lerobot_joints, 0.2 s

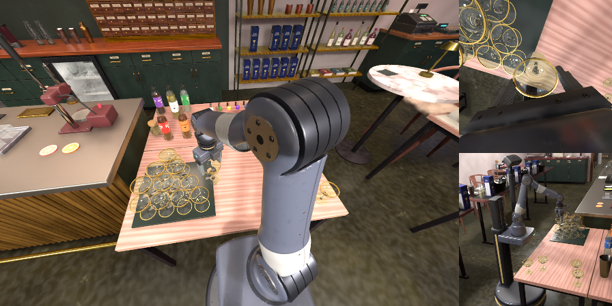R joints -25 23 93 0 64 -14, 426 172 255, 0 0 -100, 63 -78 0, 82. Torso joints 545. Base. Head -7 48. Camera 19 144 777, 66 -8 -74, -12 -99 0
{"j1.pos": -25.1, "j2.pos": 23.1, "j3.pos": 93.2, "j4.pos": 0.0, "j5.pos": 63.6, "j6.pos": -13.9, "grip.pos": 75, "t1.pos": 545.0, "forward.pos": 0.0, "left.pos": 0.0, "turn_left.pos": 0.0, "pan.pos": -7.0, "tilt.pos": 48.0}

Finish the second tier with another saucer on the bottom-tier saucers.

{"j1.pos": -32.5, "j2.pos": 24.3, "j3.pos": 89.9, "j4.pos": 0.1, "j5.pos": 65.7, "j6.pos": -10.9, "grip.pos": 73, "t1.pos": 545.0, "forward.pos": 0.0, "left.pos": 0.1, "turn_left.pos": 0.0, "pan.pos": -7.0, "tilt.pos": 47.9}
